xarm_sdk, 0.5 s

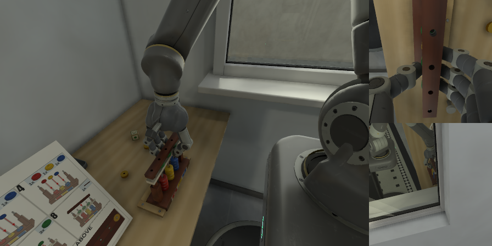R 431 -83 139, 7 1 -100, 100 4 7, 19, tips 0 -23 175, 30 19 178, 0 20 178, -30 20 178. Base. Camera 216 230 511, 36 -72 -59, -91 -42 -5
arm.set_servo_cartesian([430.6, -82.8, 138.9, 176.2, -0.2, 92.2])
arm.set_gripper_position(108)
arm.move_thumb(0.0, -23.1, 175.5)
arm.move_index(30.3, 19.2, 178.0)
arm.move_middle(0.0, 19.7, 178.0)
arm.move_ring(-30.3, 20.2, 177.7)
base.move(0.0, 0.0, 0.0)

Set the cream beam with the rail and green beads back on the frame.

arm.set_servo_cartesian([430.8, -82.6, 126.2, 176.1, -0.2, 92.2])
arm.set_gripper_position(26)
arm.move_thumb(0.0, -14.3, 172.7)
arm.move_index(30.3, 14.0, 176.1)
arm.move_middle(0.0, 13.9, 176.1)
arm.move_ring(-30.3, 15.6, 176.5)
base.move(-0.1, 0.0, 0.0)
